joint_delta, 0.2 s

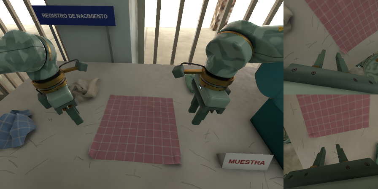R joints 136 37 -116 113 -93 84 -47, 484 -141 112, 0 8 -100, 100 1 0, 35. L joints 120 57 -99 118 132 -99 40, 472 221 97, -1 -14 -99, -77 -63 10, 35. Torso joints 186. Base. Head 3 42. Camera 221 4 425, 74 4 -67, 5 -100 0

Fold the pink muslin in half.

R496498500498498497503500 L497492500496497497493500 B500500500
